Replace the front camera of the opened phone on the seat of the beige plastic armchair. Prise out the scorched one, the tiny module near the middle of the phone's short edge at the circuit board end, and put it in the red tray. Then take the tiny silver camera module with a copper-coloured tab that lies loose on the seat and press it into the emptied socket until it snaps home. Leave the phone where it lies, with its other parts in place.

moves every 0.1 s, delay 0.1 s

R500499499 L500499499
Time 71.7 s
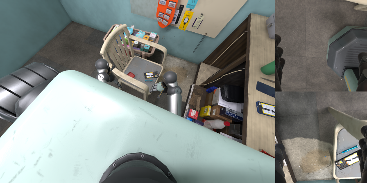C569 R546672312500600499410500543126t500425645i523574647m500574647r477574647e545633226 L448673336499600500591501458126t500576645i523426647m500426647r477426647e444633247

Li500498499r500498499
Li500490495r500490495
Li500486493r500486493
Li500480489r500480489
Li500485491r500485491
Li500487491r500487491
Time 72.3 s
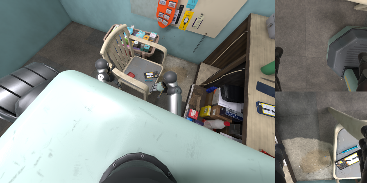C569 R546672312500600499410500543126t500425645i523574647m500574647r477574647e545633226 L448673336499600500591501458126t500576645i523409638m500426647r477409638e445633247

Li500491492r500491492
hold
Li500496497r500496497
R501500498 L504499503501501500500t500496500m500504500
R503501496 L510500508502502499500t500493500m500508500
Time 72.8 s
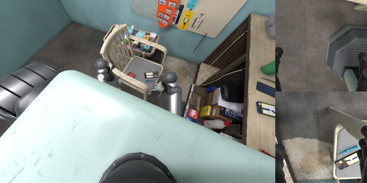C569 R546672312500600499410500543126t500425645i523574647m500574647r477574647e545633226 L448673336499600500591501458126t500576645i523397629m500426647r477397629e445633247

R505502492 L517499514504502499500t500490500m500510500
R507503488 L524499520505503499500t500489500m500510500
R508504485 L529498524506505498500t500491500m500510500
R509504484 L532496526507505498500t500492500m500511500
R510505483 L536495527507505498500t500494500m500511500
